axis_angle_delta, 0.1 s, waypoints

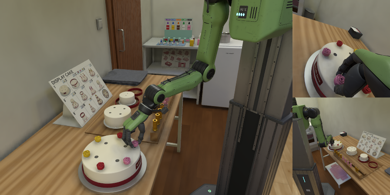R 475 -204 104, 4 2 -100, 99 -15 4, 20, tips 15 27 124, 24 61 126, 7 62 125, -10 43 56. Base. Camera 856 431 676, -52 -73 -44, -81 59 -3

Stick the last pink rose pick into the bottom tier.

position: 0.0 0.0 -0.7; gripper: 0.6; thumb: 0.3 1.6 -0.4; index: -0.1 -1.1 -0.3; middle: 0.0 -0.5 -0.2; ring: 0.0 -0.1 0.1
base: 0.0 0.0 0.0
